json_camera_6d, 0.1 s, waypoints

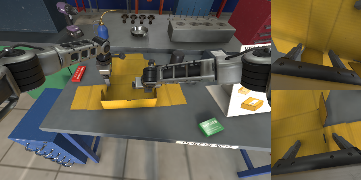R 53 -19 651, -2 15 99, 100 -5 3, 109. L -144 -72 681, -1 52 85, 5 85 -52, 90. Base. Head 0 49. Camera 497, 0 -66 -75
{"right": {"position": [0.053, -0.019, 0.651], "rotation": [-0.058, -0.988, 0.145, 0.998, -0.055, 0.030], "gripper": 0.109}, "left": {"position": [-0.144, -0.072, 0.681], "rotation": [0.999, -0.035, 0.032, 0.046, 0.852, -0.522], "gripper": 0.090}, "base": [0.000, 0.000, 0.000], "head": [0.001, 0.856]}

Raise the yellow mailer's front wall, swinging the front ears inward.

{"right": {"position": [0.053, -0.002, 0.663], "rotation": [-0.053, -0.990, 0.133, 0.999, -0.050, 0.020], "gripper": 0.110}, "left": {"position": [-0.162, -0.072, 0.686], "rotation": [0.999, -0.035, 0.033, 0.047, 0.853, -0.519], "gripper": 0.090}, "base": [0.000, 0.000, 0.000], "head": [0.004, 0.855]}
